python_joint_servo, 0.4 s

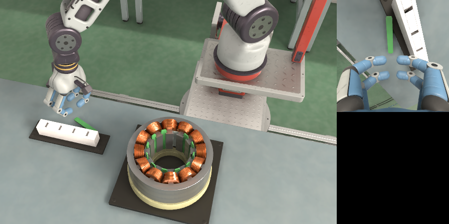R joints 54 30 108 5 33 -32, 634 -451 46, 12 -10 -99, 89 -43 15, 19, tips 18 -19 129, 18 15 129, -18 15 129, -18 -15 129. Torso joints 380. Base. Camera 1202 -41 856, -60 -13 -79, -23 97 1
arm.servo_j([0.943, 0.523, 1.886, 0.080, 0.583, -0.559])
arm.gripper.move(0.019)
arm.move_thumb(0.018, -0.019, 0.129)
arm.move_index(0.018, 0.015, 0.129)
arm.move_middle(-0.018, 0.015, 0.129)
arm.move_ring(-0.018, -0.015, 0.129)
torso.move(0.380)
base.move(0.000, 0.000, 0.000)

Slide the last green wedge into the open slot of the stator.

arm.servo_j([0.946, 0.525, 1.896, 0.090, 0.562, -0.573])
arm.gripper.move(0.023)
arm.move_thumb(0.018, -0.019, 0.131)
arm.move_index(0.018, 0.019, 0.131)
arm.move_middle(-0.018, 0.019, 0.131)
arm.move_ring(-0.018, -0.019, 0.131)
